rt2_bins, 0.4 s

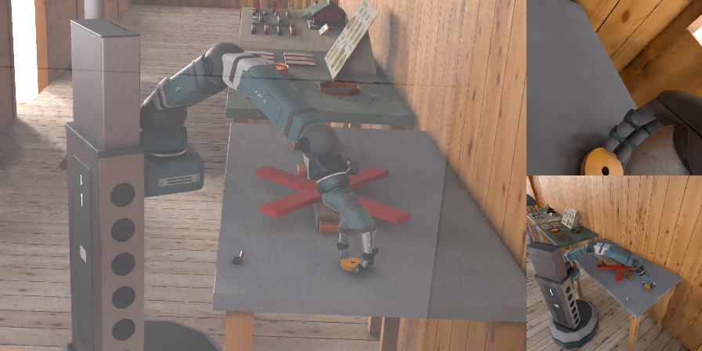R 143 -745 840, 1 0 -100, 8 -100 0, 38, tips 15 17 124, 22 70 125, 4 70 125. Base. Camera -757 -1937 1509, 47 82 -32, 87 -49 5

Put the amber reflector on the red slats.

0 133 140 180 128 128 130 194 128 125 129 128 130 129 128 129 129 128 128 128
